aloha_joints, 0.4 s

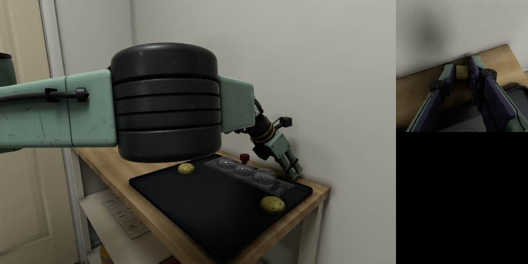R joints 66 97 -97 101 -121 59 64, 874 -193 29, 64 -20 -75, -30 -95 0, 22. Torso joints 617. Base. Camera 298 -487 281, 60 76 -23, 78 -62 0
[1.158, 1.699, -1.686, 1.764, -2.119, 1.032, 1.121, 0.18, 0.617, 0.000, 0.000, 0.000]

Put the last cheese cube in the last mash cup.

[1.160, 1.711, -1.671, 1.765, -2.100, 1.041, 1.113, 0.13, 0.617, 0.000, 0.000, 0.000]
